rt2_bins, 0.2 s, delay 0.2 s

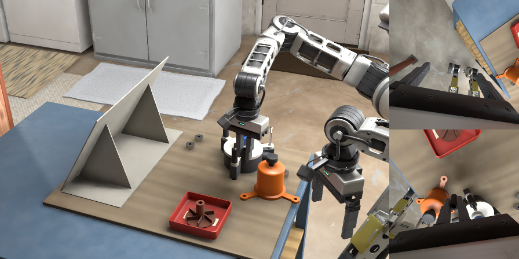R 457 -188 128, 1 0 -100, 62 -78 0, 16. L 434 213 233, 0 0 -100, 0 -100 0, 110. Base. Camera 949 946 963, -25 -81 -52, -95 30 -1

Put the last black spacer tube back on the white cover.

0 101 111 144 128 128 118 255 128 128 128 128 128 128 0 128 128 128
